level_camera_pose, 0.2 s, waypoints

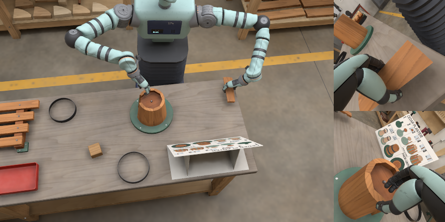R -63 1356 805, 0 100 2, 73 1 -69, 30, tips 12 18 105, 18 60 105, 4 60 105. L 442 1524 916, 2 100 0, 99 -2 14, 30, tips 13 -19 104, 18 -63 105, 4 -60 104. Base. Camera 2381, 4 89 45, 100 -4 0
R484839451500600502573501431030t500500500i500500500m500500500 L610881479502600500599498514030t500500500i500500500m500500500 B500500500

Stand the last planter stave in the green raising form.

R484839451500600502573501431029t500499499 L610880479502600501599498514014t501488498i499510499m500501500
